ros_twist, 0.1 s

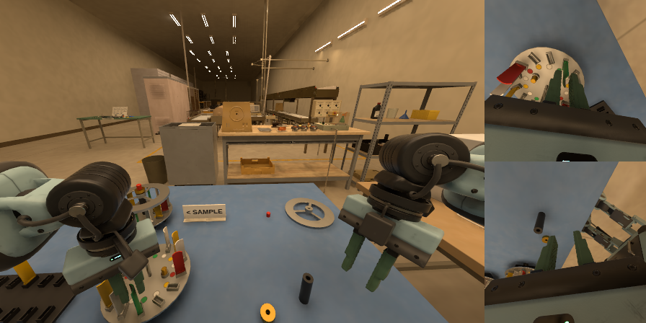R 413 -217 155, -12 24 -96, -87 -49 -1, 28. L 435 191 105, 0 0 -100, -60 80 0, 14. Base. Camera 229 -4 432, 94 -4 -35, -5 -100 0

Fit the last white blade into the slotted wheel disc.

right_twist: {linear: {x: 0.000, y: 0.000, z: 0.000}, angular: {x: 0.00, y: 0.00, z: 0.00}}
right_gripper: {position: 0.028}
left_twist: {linear: {x: 0.036, y: 0.140, z: 0.110}, angular: {x: 0.00, y: 0.00, z: 0.88}}
left_gripper: {position: 0.014}
cmd_vel: {linear: {x: 0.000, y: 0.000}, angular: {z: 0.00}}
